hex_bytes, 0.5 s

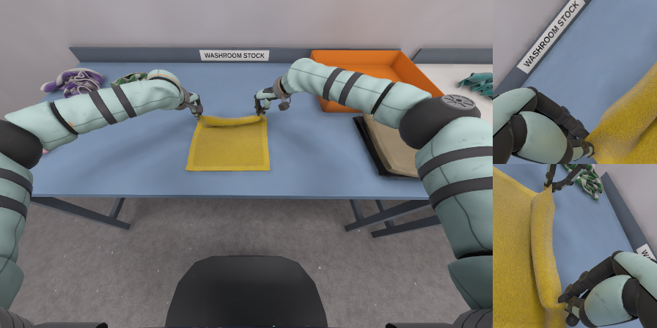R 55 418 479, -4 100 3, -82 -5 57, 0, tips 12 45 101, 19 46 106, 4 33 99. L -177 419 467, 1 100 5, -11 5 -99, 0, tips 14 -34 105, 18 -46 105, 4 -43 106. Base. Head 0 46. Camera 1274, 0 85 52, 100 0 0

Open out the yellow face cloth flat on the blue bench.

7358908BB81F7FF7FAFFF8008008008008008008008008007E57178C47E4802806FFF800800800800800800800800800800800800800800
